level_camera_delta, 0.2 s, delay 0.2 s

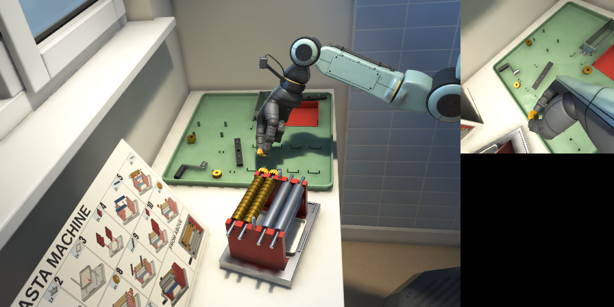R 17 626 869, -28 61 -74, -33 66 67, 8, tips 20 36 148, 21 74 150, 8 54 76, -13 51 67. Base. Camera 720, -7 59 81, 99 11 0

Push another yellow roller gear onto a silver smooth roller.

R548488434454507513492t502516495i503484495m500500500r500500500
